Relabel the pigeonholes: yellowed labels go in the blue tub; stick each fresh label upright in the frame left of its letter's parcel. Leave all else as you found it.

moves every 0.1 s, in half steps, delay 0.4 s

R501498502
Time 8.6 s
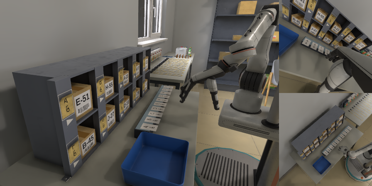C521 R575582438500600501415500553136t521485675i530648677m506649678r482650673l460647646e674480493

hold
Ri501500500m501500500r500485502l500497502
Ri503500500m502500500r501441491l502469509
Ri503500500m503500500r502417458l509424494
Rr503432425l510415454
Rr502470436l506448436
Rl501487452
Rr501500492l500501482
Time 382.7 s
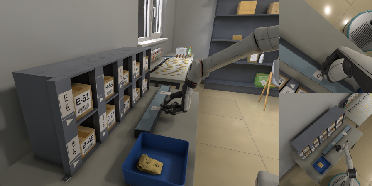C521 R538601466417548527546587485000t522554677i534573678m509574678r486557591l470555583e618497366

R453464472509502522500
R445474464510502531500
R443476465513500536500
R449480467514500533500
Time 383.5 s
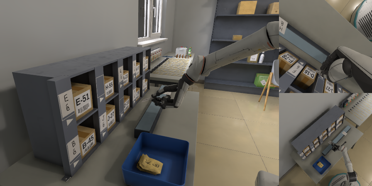C521 R521585458408522532521598493000t522555677i533573678m509574678r486557591l470555583e622494356

R462488476509500524500i500499500
R467490478509500522500
R468490480508500521500
R475494485506502517500
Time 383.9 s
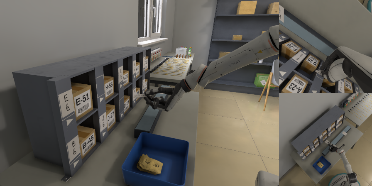C521 R510581451406499534499600500000t522555677i533573678m509574678r486557591l470555583e621494354

R483494488505500511500
R492498493503500505500
hold
R502498499501500502500
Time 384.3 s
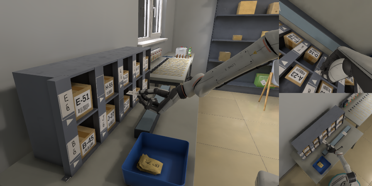C521 R503577448408482534483598506000t522555677i534573678m509574678r486557591l470555583e619494355

R502498499
hold
hold
R484512503504502513500
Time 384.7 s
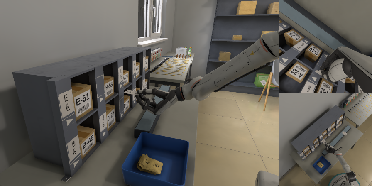C521 R502577447408479534481598507000t522555677i534573678m509574678r486557591l470555583e619494355

R471524509509504522500
R475526512506506513500
R486514509499504498500
R493510503492500484500
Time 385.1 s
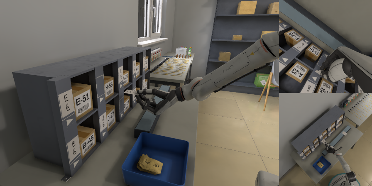C521 R501577447409475534477597508000t522555677i534573678m509574678r486557591l470555583e617495357

R496508500491500476500
R496502502491500476500
R496504502491500478500
R497502504493500481500
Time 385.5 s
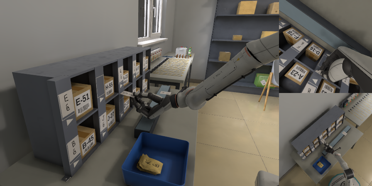C521 R496582449410475536477597509000t522555677i534573678m509574678r486557591l470555583e612497361

R496504502491500482500
R496506502491500482500
R496506502494500483500
R498506501494500483500
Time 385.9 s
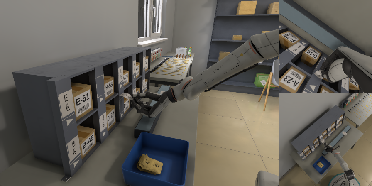C521 R495584449407493537493600504000t522555677i534573678m509574678r486557591l470555583e614496359

R497504499492502484500
R497504499492502484500
R496506500493500481500
R496508502491500478500
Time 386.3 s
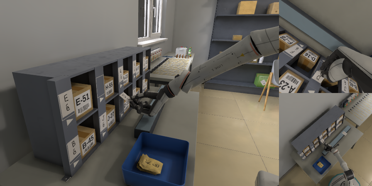C521 R494587450407507536507600499000t522555677i534573678m509574678r486557591l470555583e613496359

R496506502491500478500
R496504502492500479500
R496502502491500482500
R496504502490500480500
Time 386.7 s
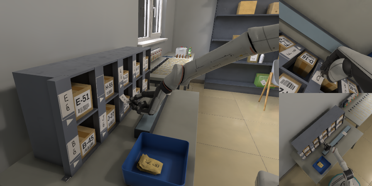C521 R494589450410523536522597493000t522555677i534573678m509574678r486557591l470555583e610497360

R494504501491500476500
R492502502488500470500
R487500504490500474500
R481502507493500481500
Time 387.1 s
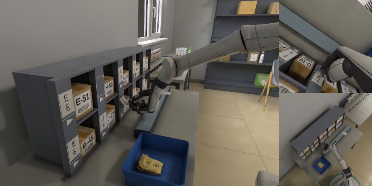C521 R493591450414539534537592487000t522555677i534573678m509574678r486557591l470555583e606499363

R480506505
R483508506502500504500
R486508507505500511500
R489508505504500513500
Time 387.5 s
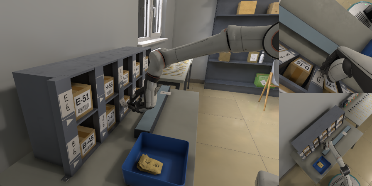C521 R491593451424557531554582481000t522555677i534573678m509574678r486557591l470555583e597505368

R491508504504500513500
R493506503505500511500
R496502502503500507500
hold
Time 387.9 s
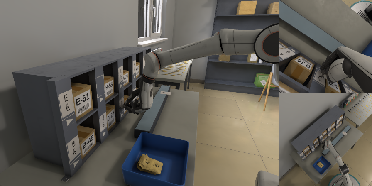C521 R487595452421553532550585483000t522555677i534573678m509574678r486557591l470555583e596506369

R503498501501500502500
hold
hold
hold
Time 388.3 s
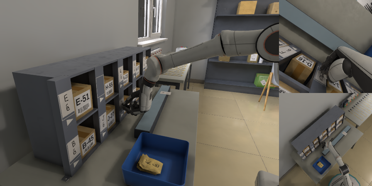C521 R485596453418548533545588485000t522555677i534573678m509574678r486557591l470555583e597505369

R500500500
R498500501502500499500
R497502504504500498500
R495500504
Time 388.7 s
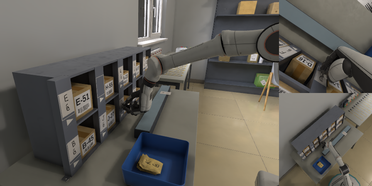C521 R485596453418547533545588485000t522555677i534573678m509574678r486557591l470555583e597505369

R502498499500500500500
hold
hold
hold
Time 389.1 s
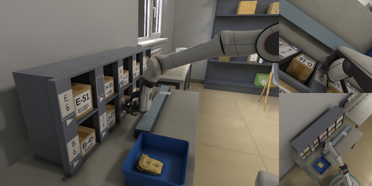C521 R485596453419547534545588486000t521555677i534574678m509574678r486557591l470555583e596505369

hold
hold
R503498501
R499500503
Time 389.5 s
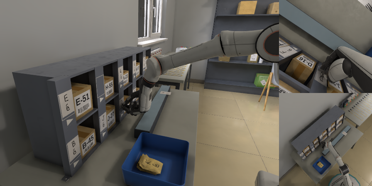C521 R485596453419547534545588486000t521555677i534574678m509574678r486557591l470555583e596505369

R495500503
R493498503
R490500503
R492498502
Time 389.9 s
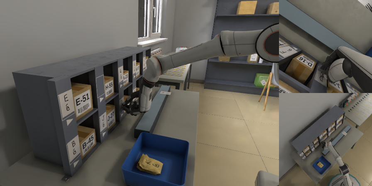C521 R485596453419547534545588486000t521555677i534574678m509574678r486557591l470555583e596505369

hold
hold
R490498503
R488498503
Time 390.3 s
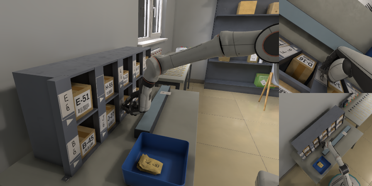C521 R484596454419548534545588486000t522557676i534574679m509575678r486557591l470555583e596506369

R487500504
R487500504i500498499
R484502503t500499500i500499500m500499500
Ri499500500m500500499
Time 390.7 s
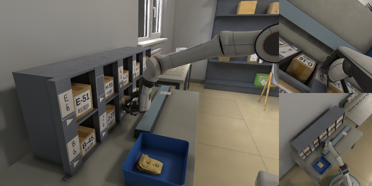C521 R484596454419548534545588486000t522558676i534575679m509575678r486557591l470555583e596506369

R487506504t500497501i499501500m500501500
Rt500496501i500502500m500502500
R488508503t500495501i500502500m500502500
R490508503t500490501i500507499m500506499
R492510502t499481501i501515500m500512499r500500501l500500501
R494510501t499472502i501519499m500513500r500500502l500500502
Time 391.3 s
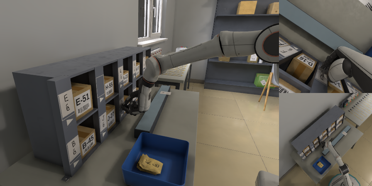C521 R484596454419547534545588486000t522559675i534577679m509578679r486557591l470555583e595506369

R500508500t498468503i500518498
R503508501t497466504i500518499
R505504502499500494500t495464506i501519502
R504502500497500488500t495474507i501515503
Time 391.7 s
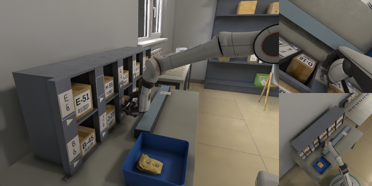C521 R483597454418547534545588486007t523558672i533584678m509587678r486557592l470555583e595506370

R498496501495500489500t497488504m499499499
R494496501496500491500t498495503i500499501r499500499l500500499
Ri500498501
Rt499495502r500500498l500501498
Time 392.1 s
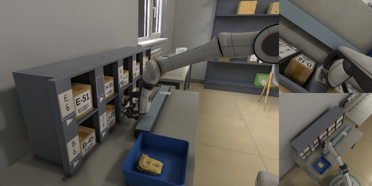C521 R485599453420549534547587486033t523542673i533601676m509593678r486557593l470555584e595506370

hold
hold
R493498499
R495496498
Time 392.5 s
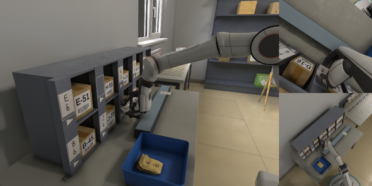C521 R486599453422554533551584483032t522543675i533601678m509592677r486557592l470555584e594507371

R495494498
R494492496
R496490495
R498488496502498499500
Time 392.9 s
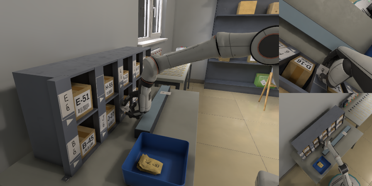C521 R486599453423554533551584483031t523544675i533601678m508592677r486557591l469556582e594507370

R498490496
R498490496
Ri500499500
hold
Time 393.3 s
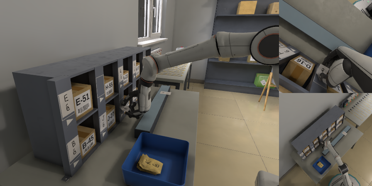C521 R485598453423554533552584483031t523544675i533601678m508592677r486557591l469556582e594507370

Rt499494501
hold
Rt499495501
hold
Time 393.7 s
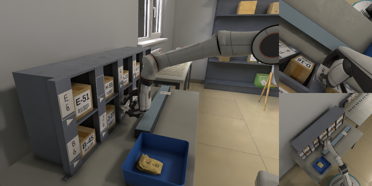C521 R486597452423555533552584484032t522543675i533600678m508592677r486557591l469556582e594507370

R497496499
R496494495
R495492494
R497488493
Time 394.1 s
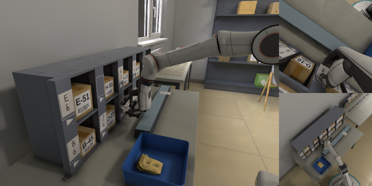C521 R486597452423555533552584484032t522543675i533600678m508592677r486557591l469556582e594507370

R497488493
R494492496
R493496499
hold
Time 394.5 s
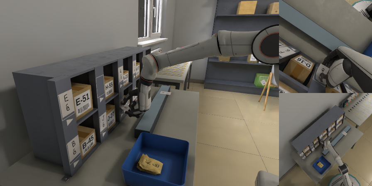C521 R485596452423555533552584484031t523543675i533600678m508592677r486557591l469556582e594506369

R492498502
hold
hold
hold
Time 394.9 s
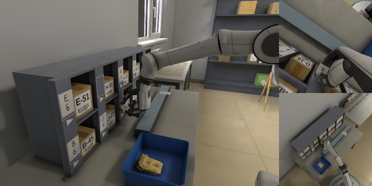C521 R485595451423554533552584484031t523544675i533600678m508592677r486557591l469556582e594506369

R498498501494500501500
R501498502488500503500
R502498504487498504500
R501498502487498506500
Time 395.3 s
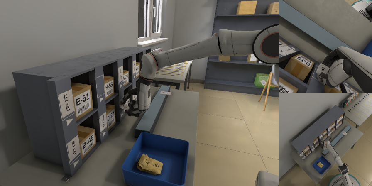C521 R485595451423554533552584484030t523545675i533600678m508592677r486557591l469556582e594506369

R500496504487500506500
R500496504489500505500
R499496503493498503500
hold
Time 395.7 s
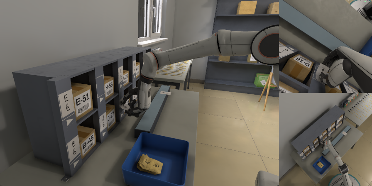C521 R485595451421555528550583477031t522544675i533600678m508592677r486557591l469556582e594507371

hold
R499496503496500502500
R502496504495500503500
R502496504493500503500
